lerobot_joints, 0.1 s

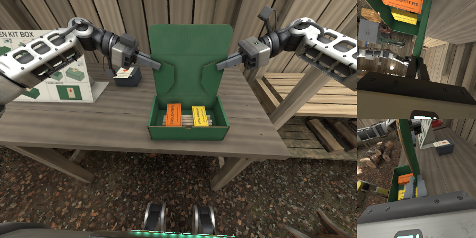R joints 82 46 -73 76 -37 71 -70, 520 -117 1034, -4 92 -40, 100 4 1, 7. L joints 78 47 -67 85 -45 63 -61, 512 93 1034, 4 -92 -39, 100 3 1, 6. Torso joints 340. Base. Head 3 48. Camera 118 4 1210, 66 3 -75, 4 -100 0
{"right_j1.pos": 82.2, "right_j2.pos": 46.2, "right_j3.pos": -72.6, "right_j4.pos": 75.9, "right_j5.pos": -37.3, "right_j6.pos": 71.0, "right_j7.pos": -70.1, "right_grip.pos": 6, "left_j1.pos": 77.8, "left_j2.pos": 47.1, "left_j3.pos": -67.0, "left_j4.pos": 84.6, "left_j5.pos": -44.5, "left_j6.pos": 63.4, "left_j7.pos": -61.2, "left_grip.pos": 6, "t1.pos": 339.6, "forward.pos": 0.0, "left.pos": 0.0, "turn_left.pos": 0.0, "pan.pos": 2.5, "tilt.pos": 48.4}

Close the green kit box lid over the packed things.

{"right_j1.pos": 80.5, "right_j2.pos": 50.8, "right_j3.pos": -71.7, "right_j4.pos": 84.6, "right_j5.pos": -39.6, "right_j6.pos": 64.6, "right_j7.pos": -72.6, "right_grip.pos": 0, "left_j1.pos": 77.4, "left_j2.pos": 51.2, "left_j3.pos": -68.1, "left_j4.pos": 92.4, "left_j5.pos": -46.4, "left_j6.pos": 57.2, "left_j7.pos": -63.8, "left_grip.pos": 0, "t1.pos": 338.5, "forward.pos": -0.1, "left.pos": 0.0, "turn_left.pos": 0.0, "pan.pos": 2.5, "tilt.pos": 48.4}
